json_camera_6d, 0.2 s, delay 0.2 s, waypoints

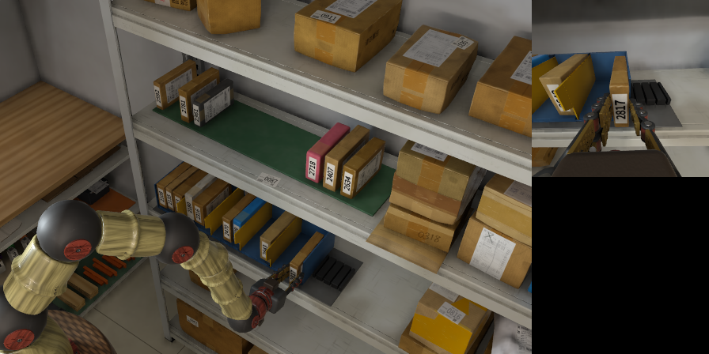R 82 294 1788, 51 -27 82, 84 37 -40, 32. Base. Camera 1483, 0 -75 -67
{"arm": {"position": [0.082, 0.294, 1.788], "rotation": [0.192, -0.890, -0.413, 0.837, 0.369, -0.405], "gripper": 0.032}, "base": [0.000, 0.000, 0.000]}

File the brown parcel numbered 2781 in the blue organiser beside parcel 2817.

{"arm": {"position": [0.074, 0.302, 1.780], "rotation": [0.192, -0.885, -0.424, 0.830, 0.377, -0.412], "gripper": 0.035}, "base": [0.000, 0.000, 0.000]}
